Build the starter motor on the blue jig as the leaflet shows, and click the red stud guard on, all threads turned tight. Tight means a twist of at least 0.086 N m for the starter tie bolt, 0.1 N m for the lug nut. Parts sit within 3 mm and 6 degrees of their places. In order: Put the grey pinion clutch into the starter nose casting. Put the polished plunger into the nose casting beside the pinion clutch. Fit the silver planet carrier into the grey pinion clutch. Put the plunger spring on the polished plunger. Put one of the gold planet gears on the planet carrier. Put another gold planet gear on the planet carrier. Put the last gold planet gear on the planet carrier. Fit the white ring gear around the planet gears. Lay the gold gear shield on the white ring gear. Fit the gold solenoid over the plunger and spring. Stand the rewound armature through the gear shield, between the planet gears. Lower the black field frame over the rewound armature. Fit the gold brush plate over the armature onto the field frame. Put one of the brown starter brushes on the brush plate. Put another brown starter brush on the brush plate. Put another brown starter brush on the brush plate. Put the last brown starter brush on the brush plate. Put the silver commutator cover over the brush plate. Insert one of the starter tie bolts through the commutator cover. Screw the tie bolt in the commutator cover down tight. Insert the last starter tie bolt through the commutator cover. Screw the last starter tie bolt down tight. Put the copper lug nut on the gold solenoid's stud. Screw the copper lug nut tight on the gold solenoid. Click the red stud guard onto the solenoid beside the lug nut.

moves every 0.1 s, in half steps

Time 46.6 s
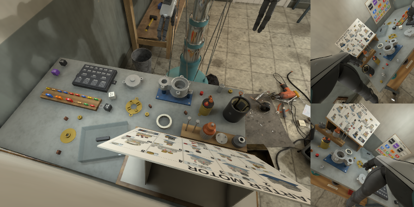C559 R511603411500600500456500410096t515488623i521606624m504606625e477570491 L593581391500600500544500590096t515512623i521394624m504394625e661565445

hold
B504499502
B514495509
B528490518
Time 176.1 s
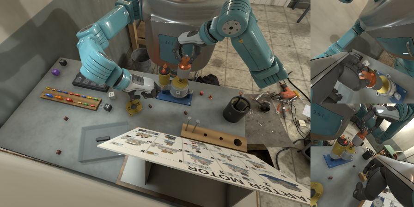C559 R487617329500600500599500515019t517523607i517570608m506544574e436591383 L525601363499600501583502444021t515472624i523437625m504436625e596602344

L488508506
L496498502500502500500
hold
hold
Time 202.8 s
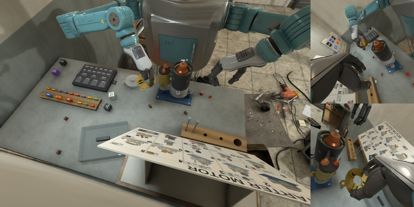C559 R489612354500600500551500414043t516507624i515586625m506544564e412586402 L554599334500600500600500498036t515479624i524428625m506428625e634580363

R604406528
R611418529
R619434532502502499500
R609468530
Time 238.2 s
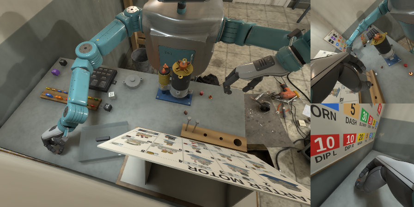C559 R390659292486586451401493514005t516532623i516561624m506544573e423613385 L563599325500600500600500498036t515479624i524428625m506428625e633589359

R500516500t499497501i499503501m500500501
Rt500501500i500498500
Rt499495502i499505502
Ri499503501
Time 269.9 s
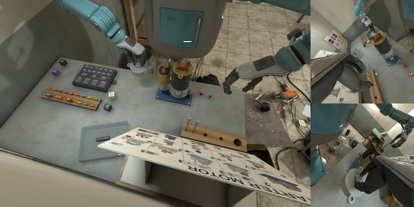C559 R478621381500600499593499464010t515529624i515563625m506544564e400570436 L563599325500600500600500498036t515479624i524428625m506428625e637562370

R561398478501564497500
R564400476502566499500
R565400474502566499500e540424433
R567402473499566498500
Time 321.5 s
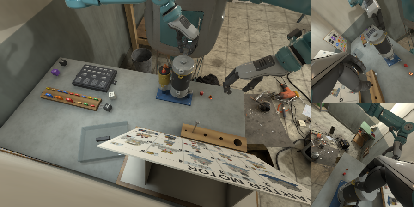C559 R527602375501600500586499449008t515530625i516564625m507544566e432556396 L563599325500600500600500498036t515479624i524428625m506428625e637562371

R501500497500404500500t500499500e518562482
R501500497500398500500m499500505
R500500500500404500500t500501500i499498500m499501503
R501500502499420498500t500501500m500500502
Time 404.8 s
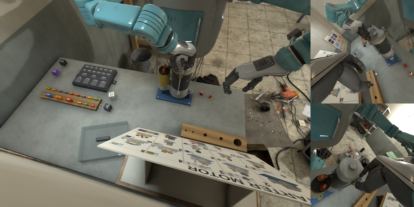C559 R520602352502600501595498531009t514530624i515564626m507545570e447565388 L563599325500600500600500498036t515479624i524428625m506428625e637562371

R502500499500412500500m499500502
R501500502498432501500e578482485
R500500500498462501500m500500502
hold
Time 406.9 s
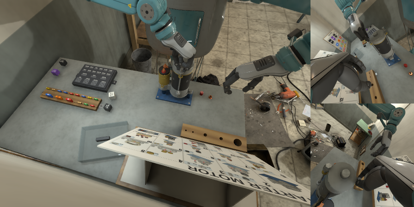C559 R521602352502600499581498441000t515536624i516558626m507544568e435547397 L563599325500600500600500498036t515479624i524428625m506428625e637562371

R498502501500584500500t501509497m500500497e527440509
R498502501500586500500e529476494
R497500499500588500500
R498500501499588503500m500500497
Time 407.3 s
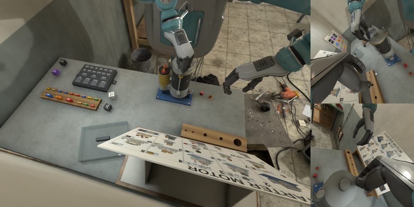C559 R521602352502600499533499406000t515536624i516558626m507544566e441539396 L563599325500600500600500498036t515479624i524428625m506428625e637562371

R498500501499566503500t501505498i501492497m500500499
R498500501498514501500t500501500i500499500m500500501
R496500500500460500500t500499500i500501500
R496500502500422500500t500499500i500502500
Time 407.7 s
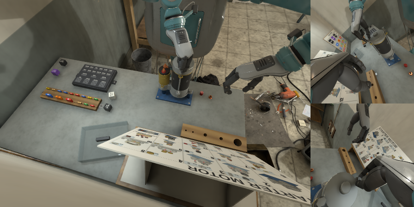C559 R521602352501600499533499406002t515535624i516560627m507544566e444538396 L563599325500600500600500498036t515479624i524428625m506428625e637562371

R498502501500408500500t500498500i500502500e444536513
R499500498500408500500t500497500i500501499
R499500498500412500500t500494500i500505499m500500502
R501500497499410498500m500500505e484582486
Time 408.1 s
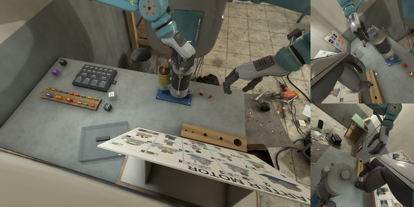C559 R521602352501600500579499438006t515532624i515563626m507544566e435547397 L563599325500600500600500498036t515479624i524428625m506428625e637562371

R499500498499408498500t500498500i499503499m500500505e503598476
R497502499500404500500i499500500m500500505
R500502500498398501500i500498500
R502500499497394499500
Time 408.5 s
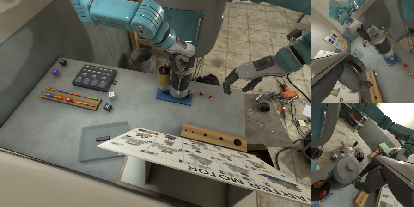C559 R520602352502600501599498511009t515530624i515565626m507544573e440563391 L563599325500600500600500498036t515479624i524428625m506428625e637562371

R502500499500394500500m499500502
R502500499500402500500t500501500i500498500
R503500501498418501500t501505499i501494498m500500499e590486479
R500500500498444501500t501500500i500498500m500500501
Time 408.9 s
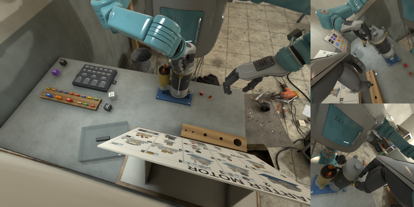C559 R521602352502600502576497564007t515531624i516562625m506543574e459566385 L563599325500600500600500498036t515479624i524428625m506428625e637562371

R497500499498474501500t500503499i500496499m500500499
Rt500506498i500494498m500500497
Rt500499501i500502501m500500501
Rm500500502
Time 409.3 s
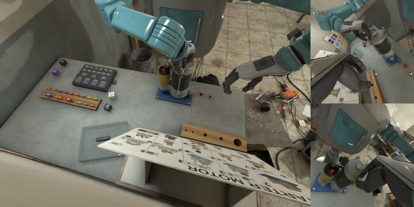C559 R521602352502600502568497573004t515533624i516561625m506543573e463565384 L563599325500600500600500498036t515479624i524428625m506428625e637562371

Rt500498501i500501500m500500502
R500500500t500499500i500501500
Rt500505500i500495500e498490501
R500500500500502500500i500496500
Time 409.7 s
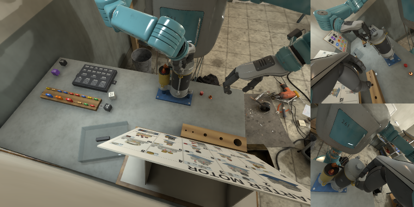C559 R521602352502600502569497573005t515532624i516561626m506543574e463564384 L563599325500600500600500498036t515479624i524428625m506428625e637562371

R500500500498506501500i500495500
R500502500500514500500t500504500i500499500
R499500498500530500500t500503499i501495499
R499502498500556500500t501507497i502492497m500500497e435496513
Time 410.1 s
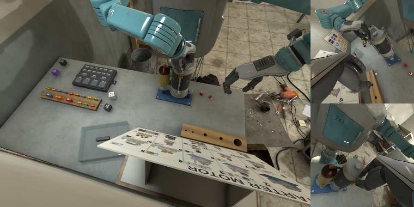C559 R521602352502600501579498561001t515535625i516559626m506543574e459564385 L563599325500600500600500498036t515479624i524428625m506428625e637562371

R499502498501582502500t501510496i502488495
R497502499500602500500i501489496m500500497
R497500499500608500500m500500497e410468539
R497500499499604498500m500500497
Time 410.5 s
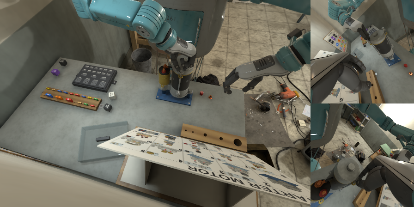C559 R521602352501600500600499495000t515537624i516559625m506544570e441560391 L563599325500600500600500498036t515479624i524428625m506428625e637562371

R499500498499598498500m500500497e455430536
R499500498499592498500
R497500499500586500500m500500497
R497500499500584500500
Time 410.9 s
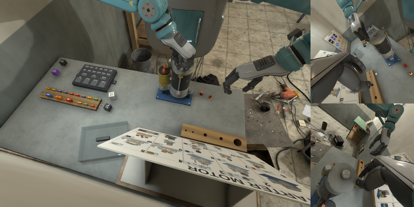C559 R521602352501600500577499437000t515536624i516559625m506544567e436545397 L563599325500600500600500498036t515479624i524428625m506428625e637562371

R497500499500586500500e526458503
R497500499498588501500t502509498m500500497e533482490
R497500499498588501500
R497500499498586501500t502507498i502490497
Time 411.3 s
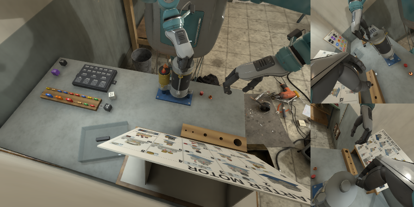C559 R521602352501600499527499404000t516537624i516559626m507544564e443539396 L563599325500600500600500498036t515479624i524428625m506428625e637562371

R497500499498546501500t501503499i501495499m500500501
R497500499498490501500t499500500i500501500m500500502
R496500500501442502500t499499500
R496500500501414502500t499499500i499502500e442532514
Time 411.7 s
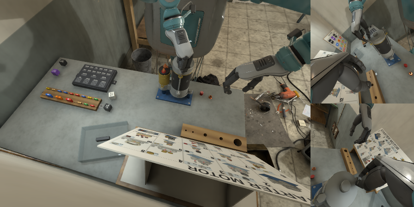C559 R521602352500600499539499408002t515536624i516561626m507544566e443539396 L563599325500600500600500498036t515479624i524428625m506428625e637562371

R499500498500406500500t499497500i499502500
R499500498499408498500t500496499i500502499
R499500498499412498500i500502499
R501500497499410498500
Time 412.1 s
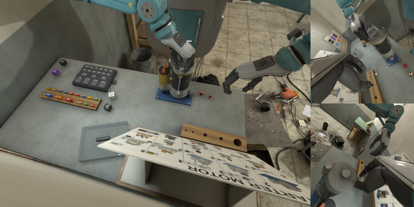C559 R520602352501600500587499450007t515532623i515564625m507544566e435549397 L563599325500600500600500498036t515479624i524428625m506428625e637562371

R499500498500408500500
R500500500500402500500t500499501m500499503
R500500500500396500500t500499501m500499505
R502502499499392498500t500499501m500500504
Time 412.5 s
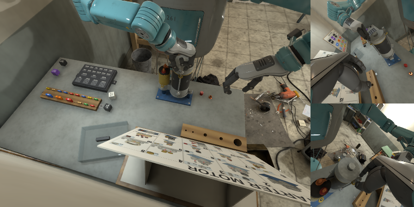C559 R520602352502600501600498509008t515531624i515564625m507543568e441562391 L563599325500600500600500498036t515479624i524428625m506428625e637562371

R502500499497394499500m500501504
R503500501498408501500t500499500m500501503
R501500502498428501500e582484481
R500500500499456503500m499500502
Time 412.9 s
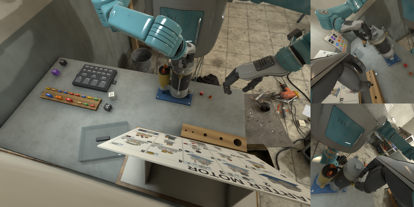C559 R521602352502600502574497567009t515530624i515564625m507544572e460564385 L563599325500600500600500498036t515479624i524428625m506428625e637562371

R499500498499482503500
Rm500500502
Rm500500501
hold
R499500498501500497500
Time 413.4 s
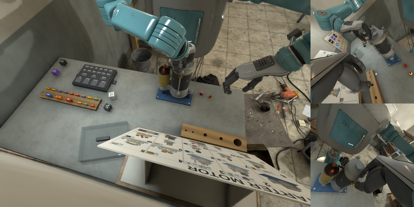C559 R521602352501600502568498573009t515530624i515564625m506544574e463563384 L563599325500600500600500498036t515479624i524428625m506428625e637562371

R501504497509500491500e504498500
R501504497512500489500t500504500i500497500
R501502497508500494500i500496500
R502502499t500504500i500496500
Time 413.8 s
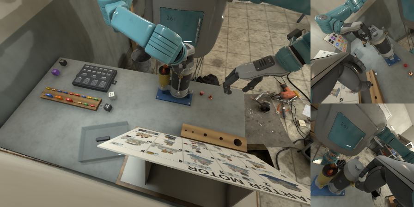C559 R521602351507599508568490573006t515532624i515562625m506544574e464563384 L563599325500600500600500498036t515479624i524428625m506428625e637562371

Rt500504500i500496500
Rt500504500i500496500
Rt500499500i500495500
Ri501494500
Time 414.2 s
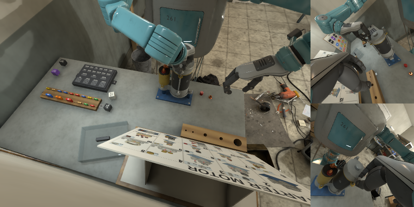C559 R521602351507599508568489573002t515534625i516559626m506544574e465563384 L563599325500600500600500498036t515479624i524428625m506428625e637562371

hold
Rt501513497i502489496m500500499
Rt503526491i504477489m500500497
Rt505536483i507467480
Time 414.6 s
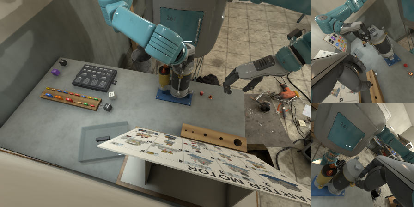C559 R521602351507599508568489573000t515535624i517557626m506544573e465563384 L563599325500600500600500498036t515479624i524428625m506428625e637562371

Rm500500497
R497502499500502500500t505534483i506466480m500500497
R499502498500508500500i506467481m500500497
R499502498500518500500m500500497
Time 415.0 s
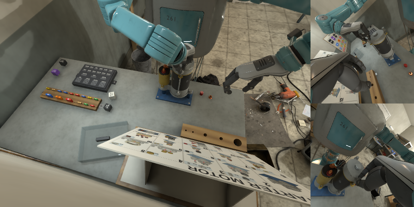C559 R521602352507599508569489571000t514536624i516556625m506544569e464563384 L563599325500600500600500498036t515479624i524428625m506428625e637562371

R499502498500534500500e450498507
R499502498500546500500t506534483m500500497
R499502498500550500500
R499502498499550498500t509534483m500500497
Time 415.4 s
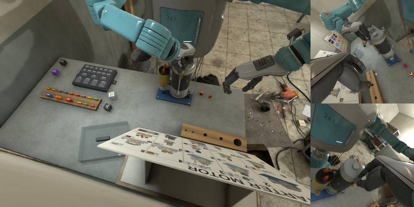C559 R521602352508599506584490553000t511537624i517556625m506544566e452563386 L563599325500600500600500498036t515479624i524428625m506428625e637562371

R499502498499552498500e438492520
R499502498499544498500
R501502497500526500500t512534483i506468482m500501498
hold
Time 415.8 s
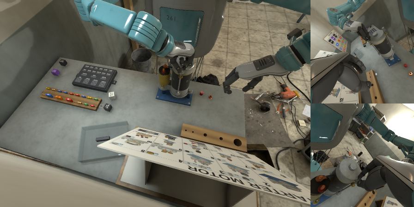C559 R521602352510599503597489523000t510537624i517555625m506544564e443562390 L563599325500600500600500498036t515479624i524428625m506428625e637562371

hold
hold
hold
hold
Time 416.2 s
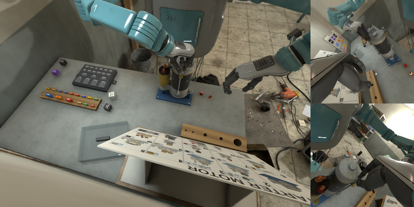C559 R521602352510599503597489523000t512536624i516556625m506545563e443562390 L563599325500600500600500498036t515479624i524428625m506428625e637562371

hold
R499502498500518500500
R499502498500534500500t511535482i507468482
R499502498500542500500
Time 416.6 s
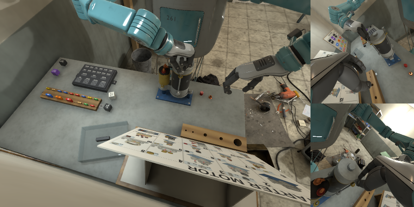C559 R521602352510599502598490515000t513536624i516556625m506545563e440561391 L563599325500600500600500498036t515479624i524428625m506428625e637562371

R499502498500538500500e470472520
R499500498499526498500
hold
hold
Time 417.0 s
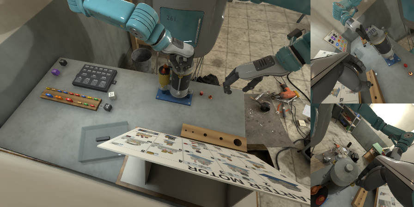C559 R521602351511599499599489493000t515536624i516556625m506545563e435557394 L563599325500600500600500498036t515479624i524428625m506428625e637562371

R500502500
hold
hold
hold
R500502500501518502500
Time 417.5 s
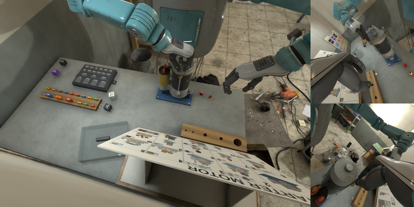C559 R521602351511599499599489493000t516536624i516556625m506545563e435557394 L563599325500600500600500498036t515479624i524428625m506428625e637562371

R501502502501536502500
R499502503500544500500
R499502503499546498500
R501502502500546500500
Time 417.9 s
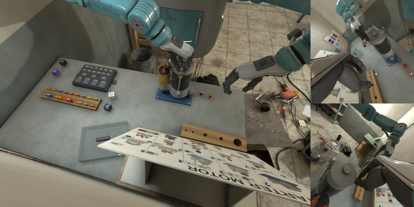C559 R521602351510599496593489466000t516536624i516556625m506545563e433549398 L563599325500600500600500498036t515479624i524428625m506428625e637562371

R501502502500542500500e512430519
R501500502500526500500
hold
R500502500502502499500
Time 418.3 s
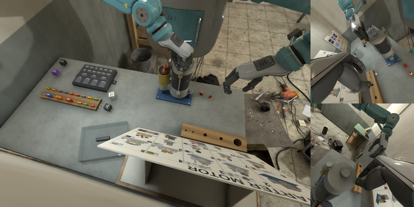C559 R521602351509599494585490448000t516536624i516556625m506545563e435540400 L563599325500600500600500498036t515479624i524428625m506428625e637562371

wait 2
Rt504527488i505475488
Rt501510497i501491497
Rt500499500i500501500
Ri500501500
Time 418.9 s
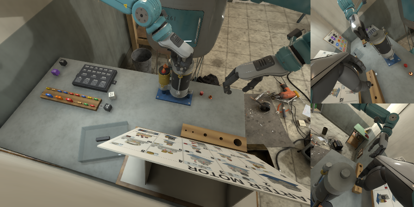C559 R521602351509599495584490447001t516535624i516558626m506545563e434540400 L563599325500600500600500498036t515479624i524428625m506428625e637562371

Rt501498500i500501500
Rt501498500i500501500
R500500500t500495500i499505500m500500502
Rt500494500i499506499
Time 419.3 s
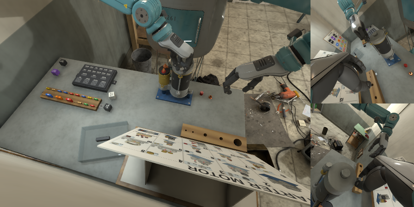C559 R521602352509599495584490448007t516531624i515561626m506545564e434540400 L563599325500600500600500498036t515479624i524428625m506428625e637562371

Rt499495500m500499507
Rt500499500i500502500m500499504
R500500500499496503500t500501500m500499507
R501498497503476510500i500499500m500500505
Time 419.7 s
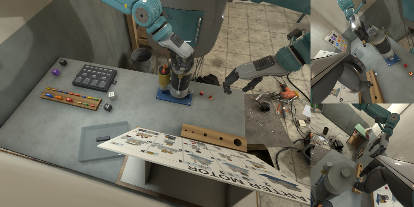C559 R521602351508600495586491450010t516529624i515565626m506543570e435540400 L563599325500600500600500498036t515479624i524428625m506428625e637562371

R504496498506450517500m500500505
R504498498506420512500e525594456
R502500499503398505500
R497502499500388500500
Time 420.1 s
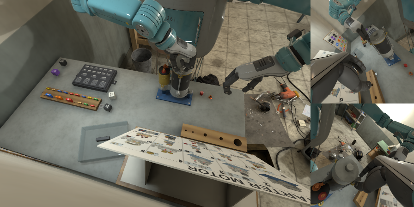C559 R521602351501600501600499506009t516529624i515564625m506543574e440556392 L563600325500600500600500498036t515479624i524428625m506428625e637562371

R500498500499388498500e590538461
R501500502500406500500
R501500502498428501500
R500502500498460501500
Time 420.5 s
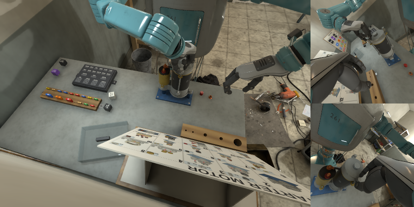C559 R521602352502600502578497562009t516529624i515564625m506543574e456562386 L563599325500600500600500498036t515479624i524428625m506428625e637562371

hold
hold
hold
R499502498505528493500
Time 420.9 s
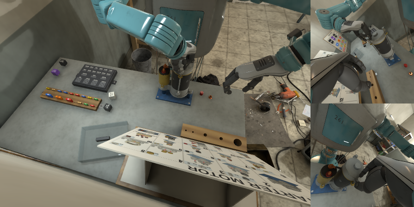C559 R521602351502600501578497563009t516529624i515564625m506543574e459562385 L563599325500600500600500498036t515479624i524428625m506428625e637562371

R496502497511552486500t499502500i500498500e433512514
R495502498509542487500t499505500i500495500
hold
R504500500500504500500t500505500i501495500
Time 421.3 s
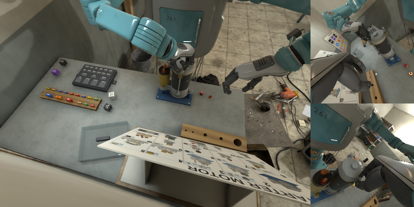C559 R521602351510599505590489543003t515534624i516560625m506543574e449564387 L563599325500600500600500498036t515479624i524428625m506428625e637562371

Rt500504500i500495500
R498500501500500500500t500499500i500495500
Rt501506498i501494498
Rt502519493i503481492m500500498
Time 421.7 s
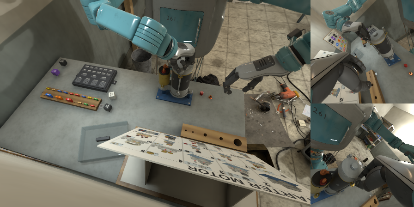C559 R521602351510599505590489542001t515534624i516558626m506544574e449564387 L563599325500600500600500498036t515479624i524428625m506428625e637562371

Rt504532486i506471484m500500497
Rt505535483i507468482m500500497
Ri507468481m500500497
R500500500500506500500m500500497
R500500500500514500500m500500497
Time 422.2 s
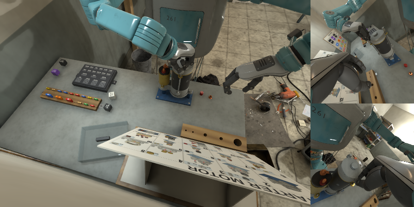C559 R521602351510599504591489540000t515537624i516556625m507544569e449564388 L563599325500600500600500498036t515479624i524428625m506428625e637562371

R500500500500530500500i507468482m500500497
R498500501500544500500
R498500501500552500500m500500497
R500500500500554500500e454478523
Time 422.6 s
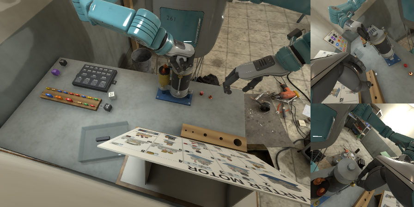C559 R521602352510599502598490515000t512537624i516556625m507544566e440562391 L563599325500600500600500498036t515479624i524428625m506428625e637562371

R499500498500554500500m500500497
R499500498499550498500e467464523
R499500498499532498500
Rt511533483m500501499
